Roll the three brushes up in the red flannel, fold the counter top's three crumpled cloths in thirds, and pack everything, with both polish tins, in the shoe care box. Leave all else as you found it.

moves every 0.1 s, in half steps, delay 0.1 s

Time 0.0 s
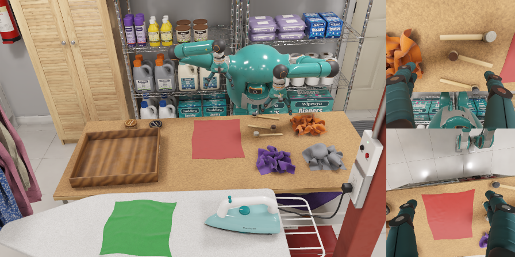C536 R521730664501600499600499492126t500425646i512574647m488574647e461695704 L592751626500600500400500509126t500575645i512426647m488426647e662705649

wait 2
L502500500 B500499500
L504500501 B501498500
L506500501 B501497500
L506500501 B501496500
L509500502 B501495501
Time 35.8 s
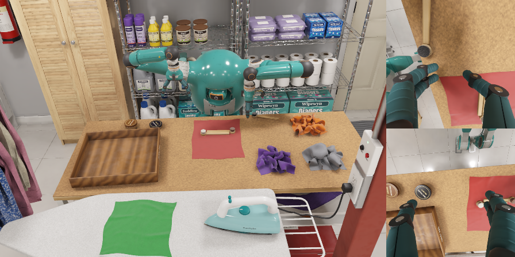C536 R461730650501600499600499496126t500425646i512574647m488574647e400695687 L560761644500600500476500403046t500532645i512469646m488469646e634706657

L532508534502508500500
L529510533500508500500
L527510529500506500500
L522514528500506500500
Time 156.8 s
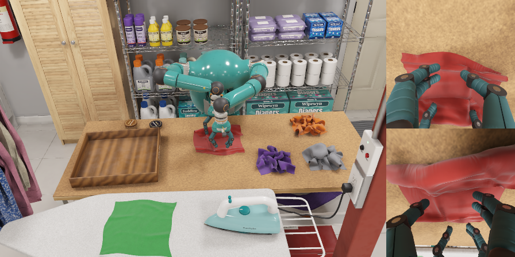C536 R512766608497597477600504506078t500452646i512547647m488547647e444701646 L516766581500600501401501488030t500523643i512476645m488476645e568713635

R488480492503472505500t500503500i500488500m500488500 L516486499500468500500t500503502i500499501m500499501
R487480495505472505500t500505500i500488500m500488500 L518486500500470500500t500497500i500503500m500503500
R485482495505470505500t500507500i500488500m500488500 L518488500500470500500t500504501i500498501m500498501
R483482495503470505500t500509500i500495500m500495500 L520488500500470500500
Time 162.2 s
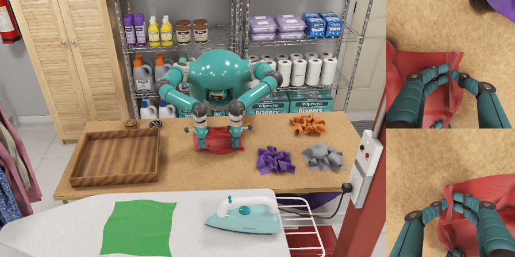C536 R493774584500600500502500600004t500490643i512511645m488511645e444717641 L533774584500600500502500400002t500509642i512490644m488490645e587709635

Rt500507497i500494498m500494498 Lt500495499i500505499m500505499
Rt500505498
Rt500506498i500494498m500494498 Lt500493497i500506498m500506498
Rt500507497i500493498m500493498 Lt500492497i500507498m500507498
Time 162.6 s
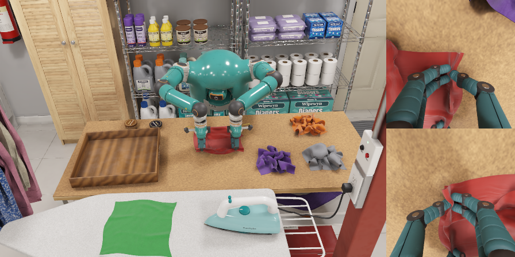C536 R493774584500600500502500600000t500494642i512509644m488508644e444717641 L533775584500600500502500400000t500506642i512493644m488493644e587709635

Rt500510496i500491497m500491497 Lt500490496i500509497m500509497
Rt500513493i500487495m500488495 Lt500486493i500511495m500512495
Rt500514493i500487494m500487495 Lt500485492i500512495m500513494
Ri500487494 Lt500484491i500513494m500513494
Ri500487494
Rt500514492m500486494
Ri500486494
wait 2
R500490500t500515492 L500488500
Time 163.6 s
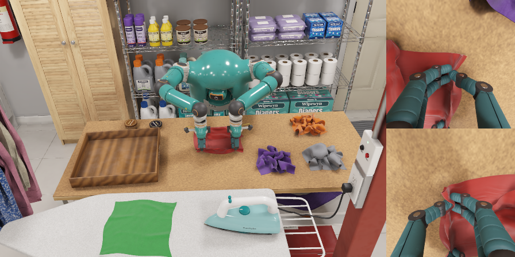C536 R493774584500600500502500600000t500495642i512507645m488507645e444717641 L533774584500600500502500400000t500505642i512494644m488494645e587709635

R500476502 L500474500
R500468502 L500466502
R501470504 L499466504
R499470506 L499468506
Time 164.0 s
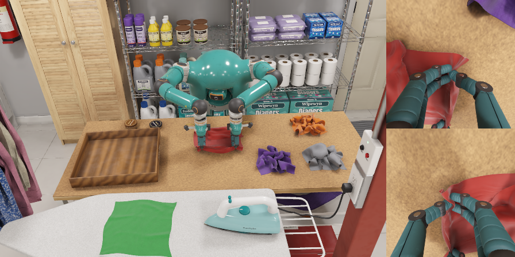C536 R493769584500600500502500600000t500495642i512507645m488507645e444714642 L533769584500600500502500400000t500505642i512494644m488494645e587706636

R499470506 L499470506
R500470510500498500500e495480507 L500470510
R500472512e494476509 L500470512
R501470514e493482508 L499470515
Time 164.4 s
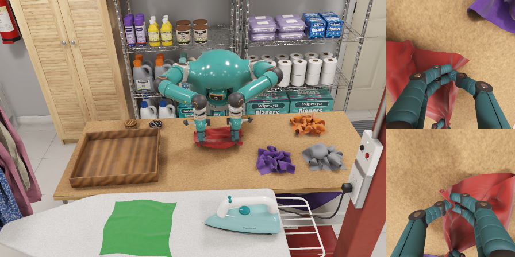C536 R493763586500600500501500600000t500495642i512507645m488507645e443710643 L533762586500600500502500400000t500505642i512494644m488494645e588703637

R499474515500498500500e491490506 L499474515
R498484509e493492506 L500484508
hold
L500500500
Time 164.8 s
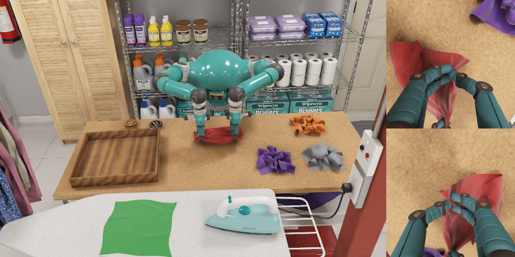C536 R493758589500600499500501600000t500495642i512507645m488507645e442708644 L533758588500600500502500400000t500505642i512494644m488494645e589701638

hold
hold
R500486512498500500500 L498486511498500500500
R501472522494498499500 L499472523494498501500
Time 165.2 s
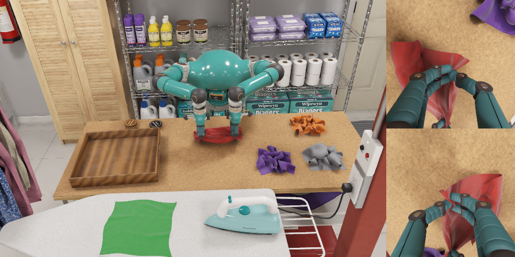C536 R493758589500600500500500600000t500495642i512507645m488507645e441708644 L533758589500600500502500400000t500505642i512494644m488494645e589700639

R500466529492496500500 L500466531492498502500
R498470531494496501500 L498470531494500499500
R498476531496498501500 L498474531496498499500e516472517
R498480531494498501500 L499478533496498501500e520472518
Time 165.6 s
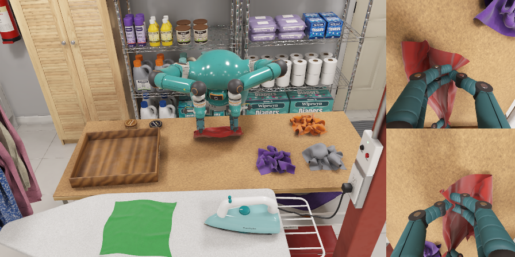C536 R492751596500600494497506600000t500495642i512507645m488507645e436704648 L533750596500600494504494400000t500505642i512494644m488494645e594694642

R499482535492498502500 L499482535494500501500
R500484539492500500500 L500486537492500502500
R498486539492500500500 L498486541490500502500
R498488539492500502500 L496488542492500500500
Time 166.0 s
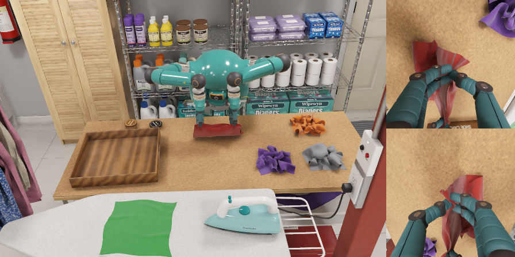C536 R492748603500599489497511599000t500495642i512507645m488507645e430701652 L533747603499599489504489401000t500505642i512494644m488494645e600689646

R500492541492500502500 L496490542492500500500
R500496539492500500500e476486521 L498494541492500502500
R498498539490500500500 L498498541490500502500
R498502537488500502500 L500504539490500500500
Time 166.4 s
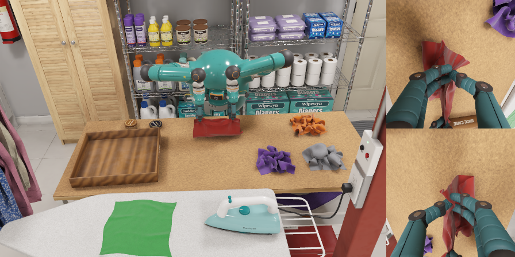C536 R492746613499598481497519598000t500495642i512507645m488507645e425698656 L532745613499598481504481402000t500505642i512495644m488494645e604686649

R499506535488500502500 L497506535488500500500e517504503
R499510535490500500500 L499510535488500500500
R501512535490500500500 L499514535490500500500
R500514531490500500500 L499514533490500502500m500513494
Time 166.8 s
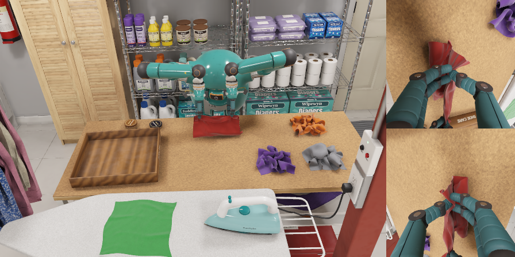C536 R492748619498596473496527596000t500495642i512507645m488507645e421698659 L532747620498596473504473404000t500505642i512495644m488494645e606686651

R500508518492500502500 L500508520494500501500
R499504506
hold
hold
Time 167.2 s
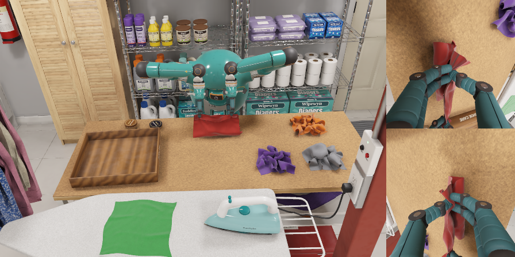C536 R492749623497595468496531595000t500495642i512507645m488507645e420697660 L532748623498595469504469405000t500505642i512495644m488494645e607685651

hold
hold
hold
R500508510498500498500 L498510511496500499500e499508494
R498514521495500497500 L496516521493500497500e496514489
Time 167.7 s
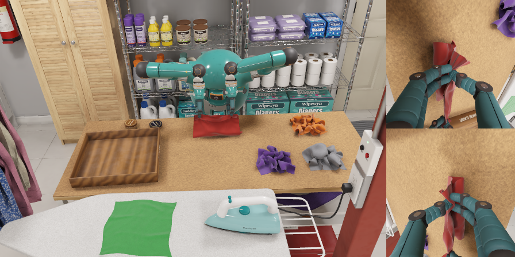C536 R492750623498595468496532595000t500495642i512507645m488507645e420698660 L532749624498595469504469405000t500505642i512495644m488494645e607686651

R497518523493498495500 L497518525491500496500e492508491
R498520521493498495500 L499520523491500496500
R500520518495500497500 L498522521493500497500
R499520516493500497500 L500522518493498497500
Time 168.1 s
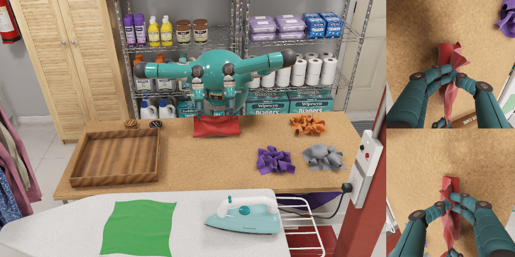C536 R491754628501593464497536593000t500495642i512507645m488507645e417699662 L532754629501593463503463407000t500505642i512495644m488494645e605687649

R499522515493500497500 L499522516493498497500
R499524515494500499500 L499522515492500500500
R499524513494500501500 L499526513492500500500
R500524512494500499500 L500526512494500499500
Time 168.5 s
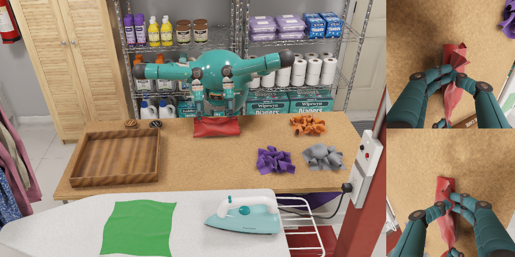C536 R491760631501591459497542591000t500495642i512507645m488507645e416701662 L531760632502590457504456410000t500505642i512495644m488494645e602687648

R500526508494500499500e500500500 L500526510494500499500
R499526506494500499500e502504498 L499526506492500500500
R500526502494500499500 L500528502492500500500
R500528500492500500500 L500530502492500500500
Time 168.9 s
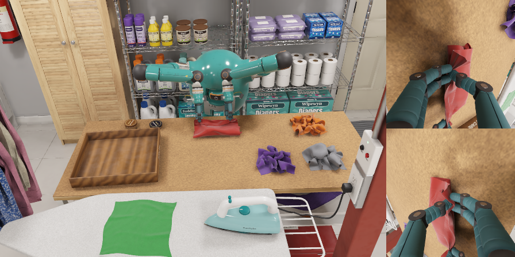C536 R491766632502589454497546589000t500495642i512507645m488507645e416703661 L532765633502587451504451413000t500505642i512495644m488494645e599689646

R502528498492500500500 L500530500492500500500
R502526498492500500500 L500526500492500500500e480506492
R500518498 L500516500494500499500
hold
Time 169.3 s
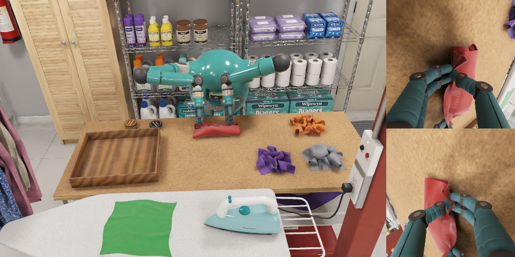C536 R491770632502586450497550586000t500495642i512507645m488507645e416705659 L531770633503585447503447415000t500505642i512495644m488494645e596690644

R500500500
hold
hold
hold
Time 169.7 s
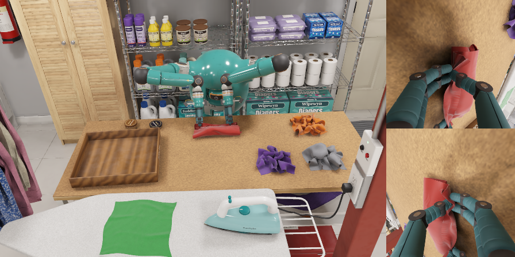C536 R491770632502587450497550587000t500495642i512507645m488507645e416705659 L531770633503585447503447415000t500505642i512495644m488494645e596691644

R500494498t500513493i500488494m500488494 L500494498t500486493i500511496m500512495
R499490496t500504498i500496498m500495498 L500490498t500496498i500503499m500504498
R499488496t500490502i500508501m500507501 L500488498t500510502i500491502m500492501
R501488496t500489504m500507502 L502488498t500510503m500492502
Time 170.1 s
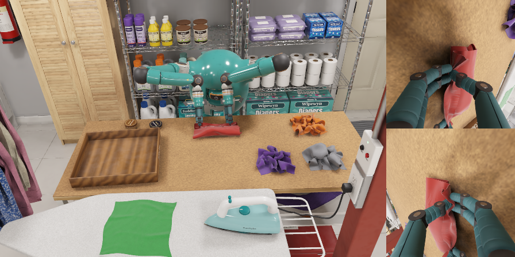C536 R491768631502587450497550586000t500492643i512509645m488509645e416705659 L531768633503585447503447415000t500508643i512492645m488492645e596690645

R501488496t500479504i500517502m500518502 L501488496t500520503i500481502m500482502
R501488496t500491502i500507501m500507501 L499488496t500508501i500493501m500493501
R499488496t500489500i500511500m500511500 L500488498t500511500i500489500m500489500
R499488496t500498500i500502500m500502500 L500488498t500502500i500497500m500497500
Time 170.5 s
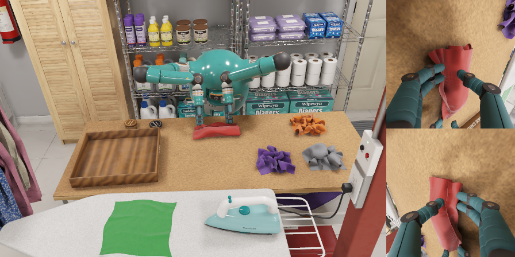C536 R491766630502587450497550586024t500478646i512520647m488520647e416704660 L531765632503585447503447415023t500521645i512480647m488481646e598689646

R499488496t500490500i500510500m500510500 L500488498t500510500i500489500m500489500
R499490496t500491500i500510500m500510500 L501488496t500510500i500490500m500490500
R500494498
L500498500
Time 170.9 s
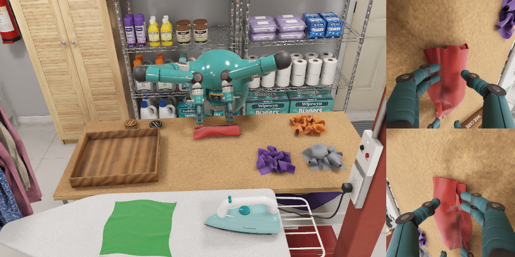C536 R491764629502587450497550586044t500469646i512530647m488530647e415703661 L532763631503585447503447415045t500532645i512470647m488470647e599688647

hold
hold
hold
R496500501513500501500 L501492496506500501500
R492498502527500503500 L503482493513500501500
